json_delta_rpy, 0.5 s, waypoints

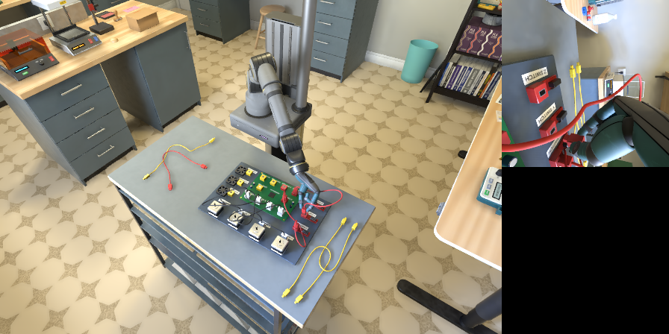R 459 499 923, 62 11 -78, -11 99 6, 3, tips 13 29 104, 13 51 105, 6 37 54. Base. Camera 1003 756 1758, -51 -45 -73, -62 78 -5

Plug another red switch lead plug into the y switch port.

{"arm": {"position": {"x": -10.2, "y": -0.4, "z": -15.7}, "rotation": {"roll": 2.0, "pitch": -2.9, "yaw": -1.8}, "grip": 0.00, "thumb": {"thumb_x": 0.7, "thumb_y": 6.2, "thumb_z": -1.4}, "index": {"index_x": 1.1, "index_y": -7.1, "index_z": -2.3}, "middle": {"middle_x": 0.0, "middle_y": 0.0, "middle_z": 0.2}}, "base": {"forward": 0.0, "left": -0.1, "turn_left": 0.0}}
